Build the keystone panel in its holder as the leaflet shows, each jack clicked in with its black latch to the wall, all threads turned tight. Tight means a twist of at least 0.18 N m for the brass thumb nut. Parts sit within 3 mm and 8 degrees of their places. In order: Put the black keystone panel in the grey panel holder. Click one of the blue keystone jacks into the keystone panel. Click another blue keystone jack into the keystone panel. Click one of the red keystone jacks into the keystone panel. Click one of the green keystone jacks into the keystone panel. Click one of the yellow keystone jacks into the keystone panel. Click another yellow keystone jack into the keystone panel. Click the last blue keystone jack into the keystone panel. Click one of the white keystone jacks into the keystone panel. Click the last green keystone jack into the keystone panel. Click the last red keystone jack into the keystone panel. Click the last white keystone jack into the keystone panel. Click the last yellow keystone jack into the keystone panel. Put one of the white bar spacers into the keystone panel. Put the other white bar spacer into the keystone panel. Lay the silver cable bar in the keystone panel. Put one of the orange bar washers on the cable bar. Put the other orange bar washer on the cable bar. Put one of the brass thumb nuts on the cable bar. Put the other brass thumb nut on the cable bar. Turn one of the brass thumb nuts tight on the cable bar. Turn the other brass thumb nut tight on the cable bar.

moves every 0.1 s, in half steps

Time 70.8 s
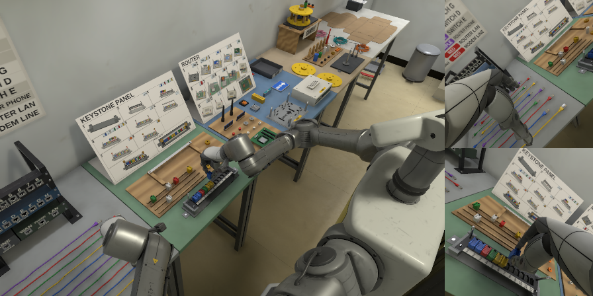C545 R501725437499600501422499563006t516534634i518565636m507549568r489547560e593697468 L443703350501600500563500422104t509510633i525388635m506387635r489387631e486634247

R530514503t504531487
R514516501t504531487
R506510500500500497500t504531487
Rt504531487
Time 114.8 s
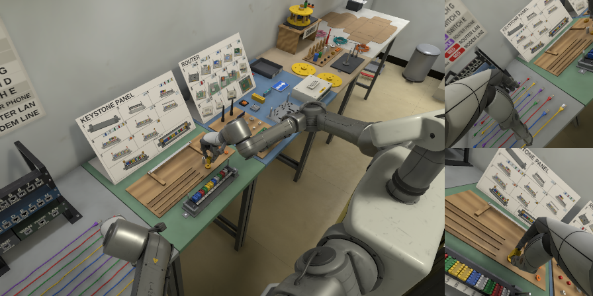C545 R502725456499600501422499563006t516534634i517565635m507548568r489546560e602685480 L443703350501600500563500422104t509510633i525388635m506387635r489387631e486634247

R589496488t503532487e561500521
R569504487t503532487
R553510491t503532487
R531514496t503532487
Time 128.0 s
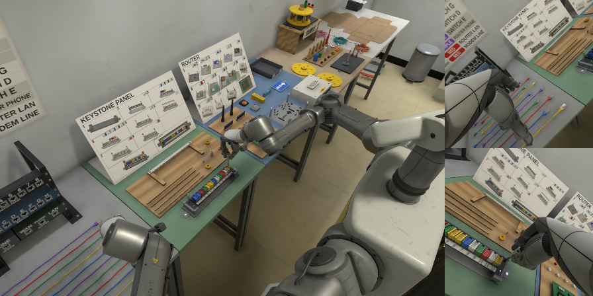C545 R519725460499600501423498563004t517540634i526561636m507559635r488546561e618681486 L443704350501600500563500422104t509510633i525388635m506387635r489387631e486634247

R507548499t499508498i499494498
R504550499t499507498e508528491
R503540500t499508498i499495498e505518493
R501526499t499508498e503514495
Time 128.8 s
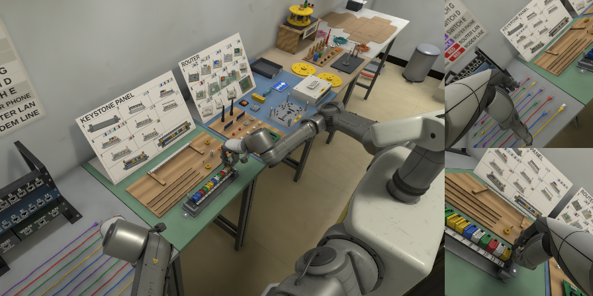C545 R519736460496600504423494563004t517540634i527560636m506559635r488546561e621687484 L443704350501600500563500422104t509510633i525388635m506387635r489387631e486634247

Rt499506498i499496499m500498499
R503498500500498500500t500502500i500499500m500499500
Rt500499500i500501500m500501500
R501498499500498503500
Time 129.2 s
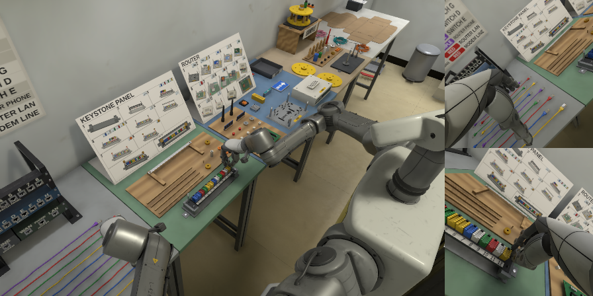C545 R519736460496600504422495563005t517539635i527561636m506559636r488546561e621687484 L443704350501600500563500422104t509510633i525388635m506387635r489387631e486634247

Rt500499500m500501500
R503498500500498500500t500499500i500501500m500501500
R503494500t500497500i500503500m500504500
R503484500t499494500i500507500m500509500r500499503
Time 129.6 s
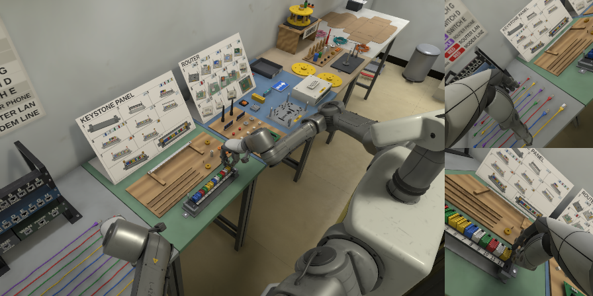C545 R519736460496600504422494562009t516537634i527563636m506561635r488546561e621687484 L443704350501600500563500422104t509510633i525388635m506387635r489387631e486634247

R500470503t499493500i499508500m500509500r501498506
R492450512r501497507
R483438526t500498500r500499506
R461456550r500499504e477462510
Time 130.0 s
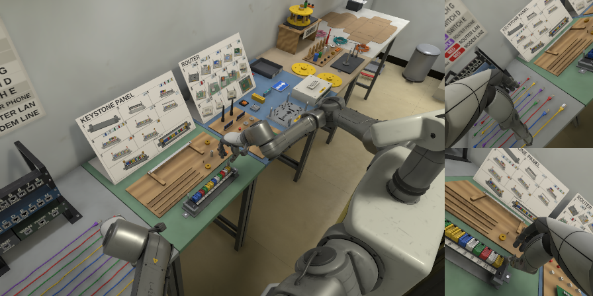C545 R517727462495600504422494562024t515530634i526571636m506570635r489544568e619682486 L443703350500600500563500422104t509510633i525388635m506387635r489387631e486634247

R443488572499500499500r500500503e469472504
R438516578496502496500e462486496
R444532573496502496500
R460540554497502497500
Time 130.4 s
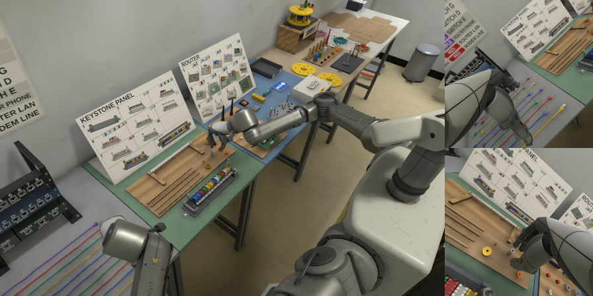C545 R505728477499600501422498562024t515531634i526571636m506570636r489543571e612678485 L443704350500600500563500422104t509510633i525388635m506387635r489387631e486634247

R475542535499502499500
R488534516
R497526505
R501512501
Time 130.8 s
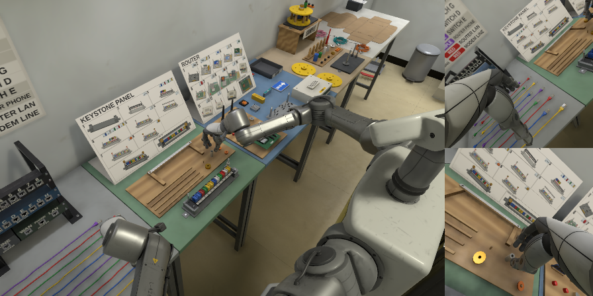C545 R501736482500600500422500563024t515531634i526571636m506570636r489544571e609681483 L443704350500600500563500422104t509510633i525388635m506387635r489387631e486634247

R503504500500500500500
hold
hold
R503512500t500503500i500497500m500498500
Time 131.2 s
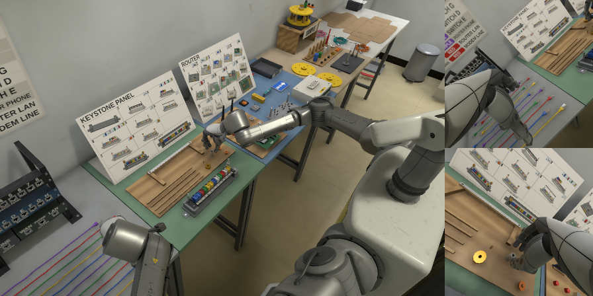C545 R501736482500600500422500563024t515531634i526571636m506570636r489544571e609682483 L443704350501600500563500422104t509510633i525388635m506387635r489387631e486634247

R503524500t501506500i500493500m500495500
R503528500m500495500
R503522500t501505500i500493500m500495500
Rt501505500i500493500m500495500
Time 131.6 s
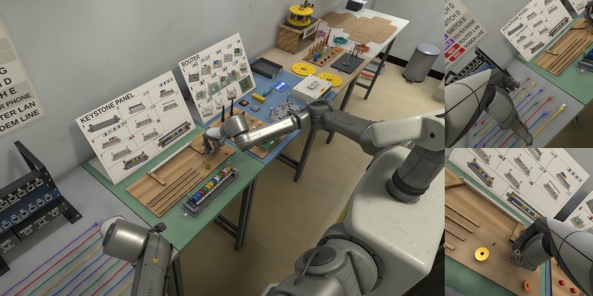C545 R501742482500600500422500563011t516537635i526563636m506564636r489544571e609685482 L443704350501600500563500422104t509510633i525388635m506387635r489387631e486634247

R503502500t500503500i500493500m500495500
Rt500500499m500494499
Ri499498499m500494500
Rm500495500
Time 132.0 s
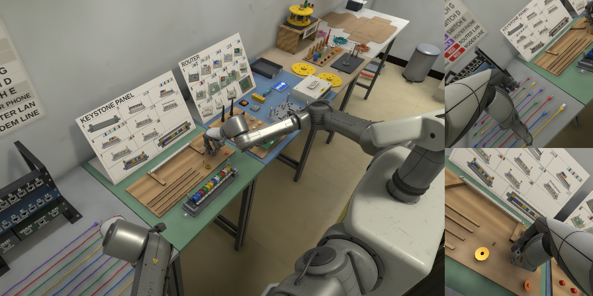C545 R501742482500600500422500563007t516535634i526559636m506558636r489544571e609685482 L443704350501600500563500422104t509510633i525388635m506387635r489387631e486634247

Rt501507498i499495498m500500499
Rt501512497i499493498m500500498r500500497
R504496499t501512497
R504482499t501509498m500498499r500500497
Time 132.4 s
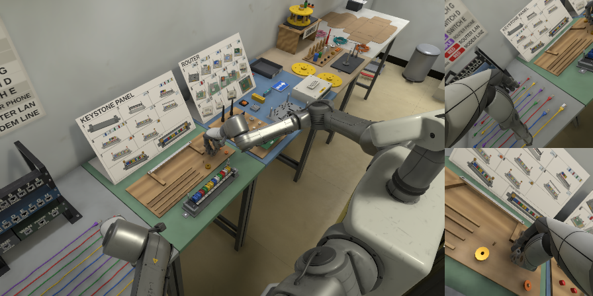C545 R501742482500600500422500563004t517539634i527558636m506559635r489544569e609685482 L443704350501600500563500422104t509510633i525388635m506387635r489387631e486634247

R503466500t500508499i498493498m500497499r500500497e497478508
R501446501t500507498r500500497e492464512
R503432500t500508498r500500497
R501414492t500508497r500501497
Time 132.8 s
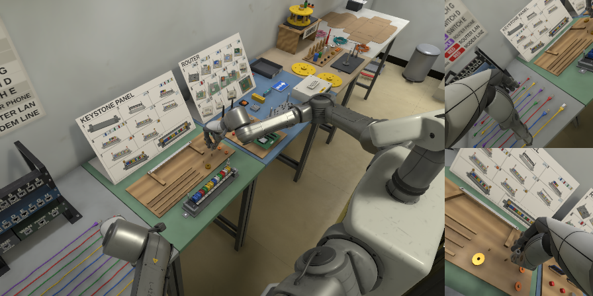C545 R501730482500600500422500563004t516538634i527558636m506558635r489544565e609679484 L443704350501600500563500422104t509510633i525388635m506387635r489387631e486634247

R497406479
R488426450t500509497m500497498r500501497
R478460418t500510497i498493497
R474484401t501511497i498492497m500496498r500501498e438504475
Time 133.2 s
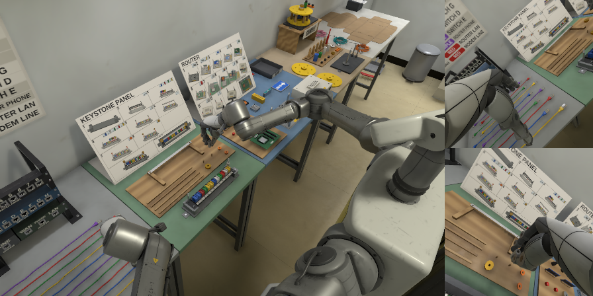C545 R497717469500600500422500563003t517538634i527558636m507558634r489545562e603674484 L443703350500600500563500422104t509510633i525388635m506387635r489387631e486634247

R472494396t501512497e434506470
R472498396t501512496r500502499e431510465
R472500396t500511497i497492497e432514459
R472498396t500511497e431514455
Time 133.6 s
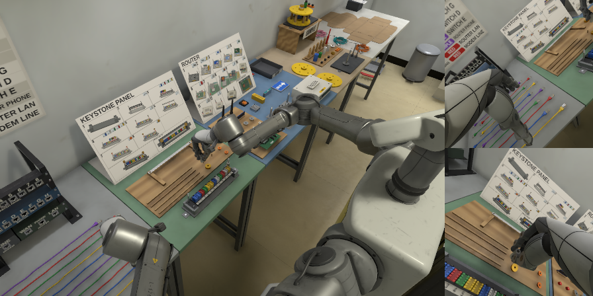C545 R491717448500600500422500563003t517539634i527558636m507558635r489547560e590675477 L443703350500600500563500422104t509510633i525388635m506387635r489387631e486634247

R472500396t500511497e431510452
R472498396t500511497
R474498401t500511496
R479500409t500511496
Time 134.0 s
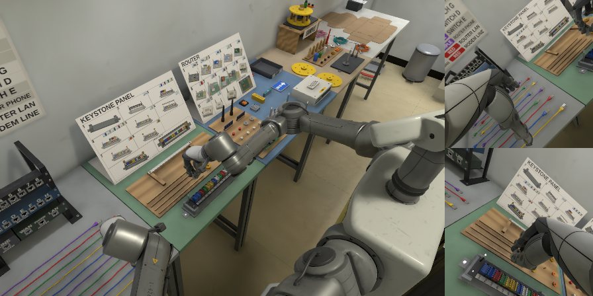C545 R484718426500600500422500563003t517539634i526558636m507558635r489547560e576678467 L443704350501600500563500422104t509510633i525388635m506387635r489387631e486634247

R482500422t500510497
R487504440t500511497
R491510457t500507498i498493498m500498499
R496512477t500508498e485502484
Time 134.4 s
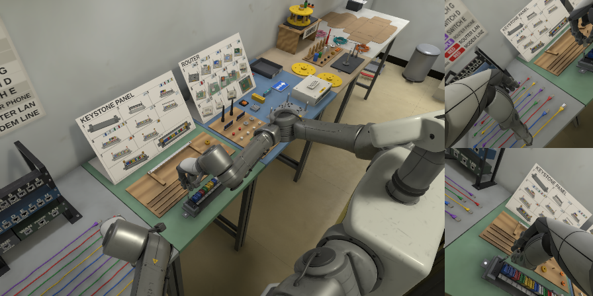C545 R481719415500600500422500563004t517538634i526558637m507558635r489547560e568680458 L443704350501600500563500422104t509510633i525388635m506387635r489387631e486634247

R501512492t500508498
R501508499t500508498
R503502500t500508498r500499500
Rt500508498
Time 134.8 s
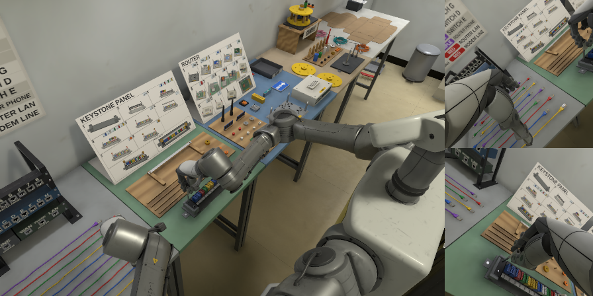C545 R481721414500600500422500563004t516538635i526558637m507558635r489546560e567680457 L443703350500600500563500422104t509510633i525388635m506387635r489387631e486634247

Rt500508498
Rt500509497
R500498500t500509497
R499500499t500508497
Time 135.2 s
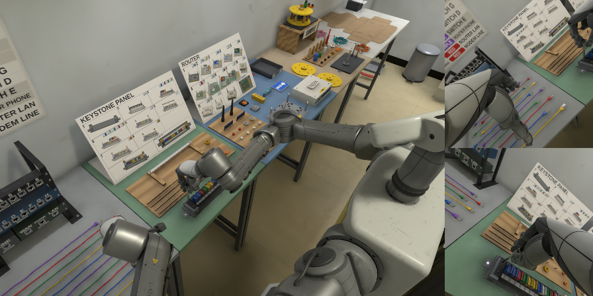C545 R481721414500600500422500563004t516538634i526558637m507558635r489546560e567680457 L443704350501600500563500422104t509510633i525388635m506387635r489387631e486634247

R500502497t500508498
R501504499t500508498
R503506500t500508498
R504508502t500508497
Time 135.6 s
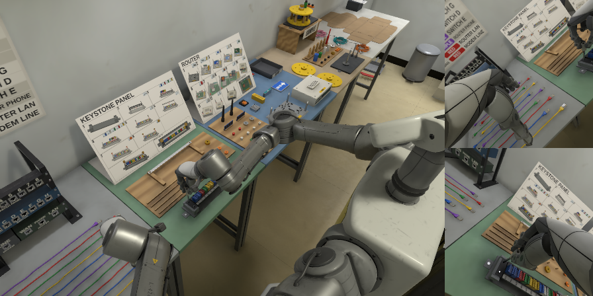C545 R480722414500600500422500563004t516538635i526558637m507558635r489546560e567681457 L443704350501600500563500422104t509510633i525388635m506387635r489387631e486634247

R504508502t500508497
R503506500t500508498
Rt499508498
Rt499508498
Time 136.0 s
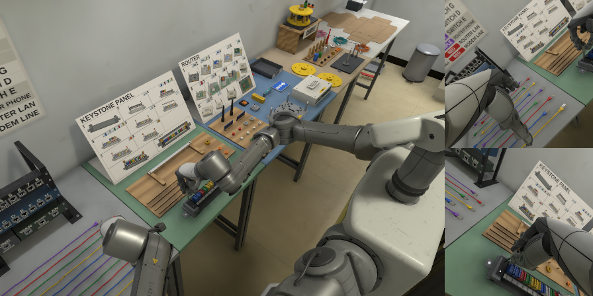C545 R480723414500600500422500563004t516538634i526558637m507558635r489546560e568682457 L443704350501600500563500422104t509510633i525388635m506387635r489387631e486634247

Rt499509497
Rt499509497
R504500502500500503500t499508497
R508516503496502511500t499508498
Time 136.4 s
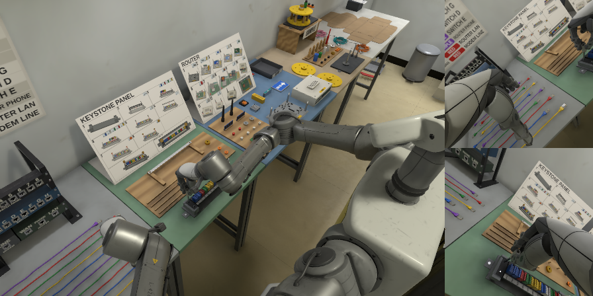C545 R480724414499600500423499563004t516538634i526558637m507558635r489546560e568682457 L443704350501600500563500422104t509510633i525388635m506387635r489387631e486634247

R511534504492502518500t499508498i499494498
R510546502493500514500t499509498
R507550502498500507500t499510497i498493497m500497499e516528497
R503540500t499508498i498494498m500498499
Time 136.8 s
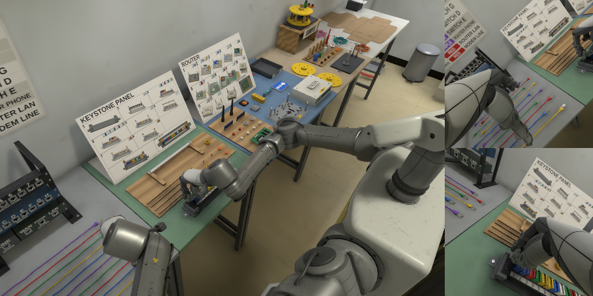C545 R481734414491600497423495564003t517538634i527558636m507558635r489546560e573689458 L443703350500600500563500422104t509510633i525388635m506387635r489387631e486634247

R501526499t499508498
Rt499508498
Rt499508498
R504498502t499508498
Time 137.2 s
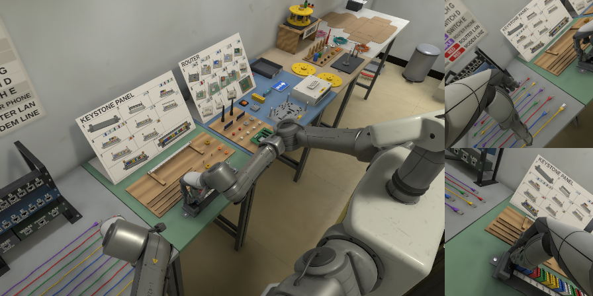C545 R481736414491600497423495564004t517538635i527558637m507559635r489546560e574691457 L443704350501600500563500422104t509510633i525388635m506387635r489387631e486634247

Rt499508497
Rt499506498i498495498
Rt500502500i499498500m500499500
R501500501500498500500t500500501i500501500m500501500
